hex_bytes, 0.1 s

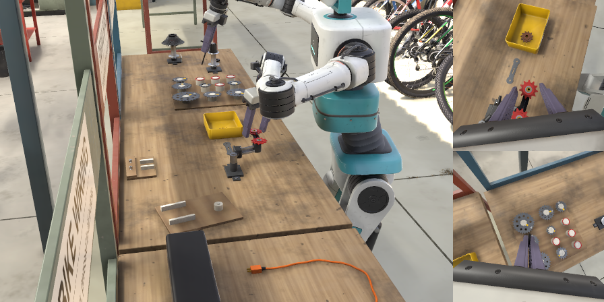R -98 584 2223, -31 94 14, 38 -2 92, 4. L 74 719 1698, -20 94 28, 82 0 58, 60. Base. Camera 799, -1 42 91, 100 2 0

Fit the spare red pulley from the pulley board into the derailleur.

800800800800800800FF18327F67988007F380F88F800800800
